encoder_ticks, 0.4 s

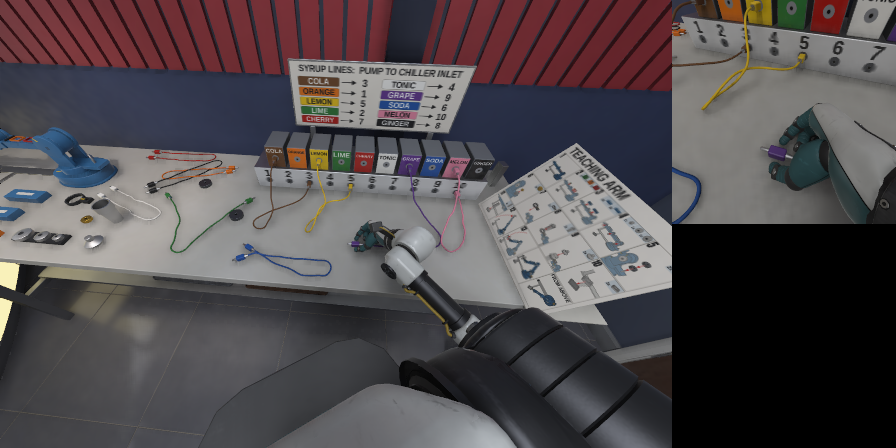R joints -16 33 125 23 -54 60, 422 -282 14, 27 50 -82, 88 -47 0, 16, tips 15 25 124, 16 68 126, 6 44 74, -10 40 66, -21 39 60. Torso joints 353. Base. Head -25 48. Camera 77 -38 600, 58 -28 -76, -42 -91 1
1870,2421,3469,2307,1434,2735,16,15,25,124,16,68,126,6,44,74,-10,40,66,-21,39,60,353,0,0,2048,1764,2594

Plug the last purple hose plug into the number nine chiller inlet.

1872,2415,3467,2306,1432,2730,9,15,29,124,16,62,126,6,44,74,-10,40,66,-21,39,60,353,0,0,2048,1764,2594
